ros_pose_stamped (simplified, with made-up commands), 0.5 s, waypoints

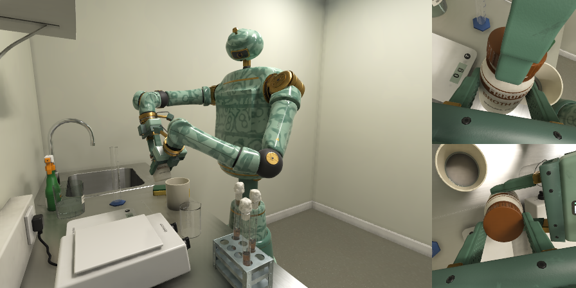R 456 5 243, -7 37 -93, -8 93 37, 53. L 449 30 185, 12 -67 -73, -98 -18 1, 61. Camera 697 823 406, -52 -84 -15, -85 53 0
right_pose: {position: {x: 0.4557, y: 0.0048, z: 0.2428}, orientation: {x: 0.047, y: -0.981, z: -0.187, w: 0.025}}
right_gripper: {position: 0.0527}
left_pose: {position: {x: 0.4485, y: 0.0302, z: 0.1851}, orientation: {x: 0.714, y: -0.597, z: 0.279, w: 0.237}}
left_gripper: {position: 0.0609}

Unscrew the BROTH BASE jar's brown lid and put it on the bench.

right_pose: {position: {x: 0.4559, y: 0.0029, z: 0.2493}, orientation: {x: 0.052, y: -0.980, z: -0.189, w: 0.023}}
right_gripper: {position: 0.0428}
left_pose: {position: {x: 0.4487, y: 0.0295, z: 0.1851}, orientation: {x: 0.714, y: -0.598, z: 0.278, w: 0.236}}
left_gripper: {position: 0.0515}
